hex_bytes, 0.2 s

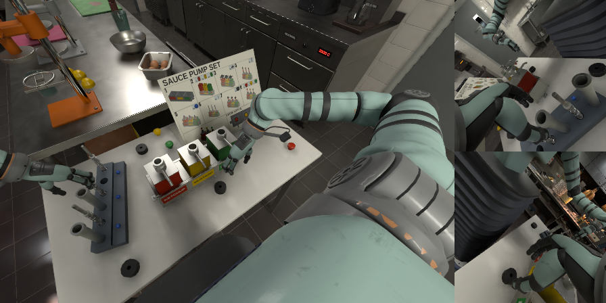R 46 483 307, 0 100 0, -78 0 -63, 49, tips 13 8 105, 18 70 106, 3 70 105. L -399 476 222, 0 100 0, -93 0 -35, 53, tips 12 -6 105, 18 -72 106, 3 -72 105. Base. Head -36 51. Camera 656, 2 80 60, 100 -3 0

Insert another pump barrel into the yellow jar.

8008008008008008006568008008008008008008008008007FB80283B80080080060C7FE7D480180180F8007FF822801800800800800800
